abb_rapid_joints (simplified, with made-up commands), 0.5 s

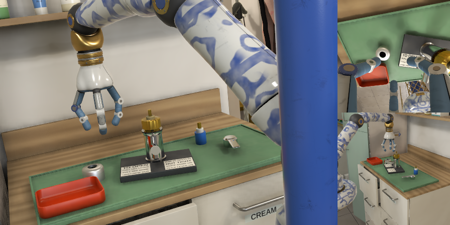R joints -13 40 -1 59 1 81 148, 616 128 1024, 0 0 -100, -71 -70 0, 61, tips 0 -38 147, 34 19 147, -33 19 146. Torso joints 495. Base. Camera -303 412 1278, 86 -44 -25, -48 -87 -12
MoveAbsJ [-13.5,40.1,-0.9,58.8,0.5,80.9,148.2], v10, fine, tool0;
g_MoveTo 61.1;
Set_thumb [0.0,-38.3,146.6];
Set_index [33.7,19.2,146.7];
Set_middle [-33.4,19.3,146.3];
Set_torso [495.3];
Set_base [0.0,0.0,0.0];

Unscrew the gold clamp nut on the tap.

MoveAbsJ [-10.7,33.8,-13.0,63.5,7.3,83.7,173.3], v300, fine, tool0;
Set_thumb [0.0,-38.9,146.6];
Set_index [33.3,19.0,146.8];
Set_middle [-33.8,19.8,146.4];
Set_base [-0.1,0.2,0.0];
